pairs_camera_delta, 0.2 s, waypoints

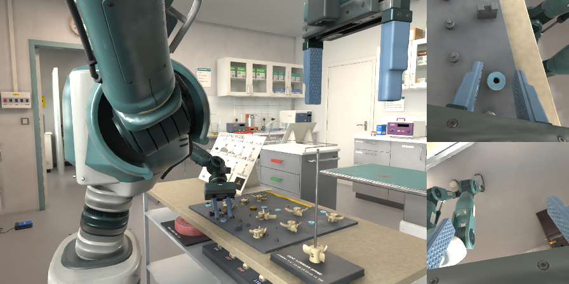R 156 -58 350, 1 100 10, 31 9 -95, 110. L 36 254 1027, 13 77 -62, -99 3 -17, 36. Base. Camera 1233, -1 -100 -10

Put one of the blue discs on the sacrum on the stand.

R: position x=+0 y=+0 z=+0 | L: position x=+0 y=+5 z=+0 grip=-3 | base forward=+0 left=+0 turn_left=+0.0
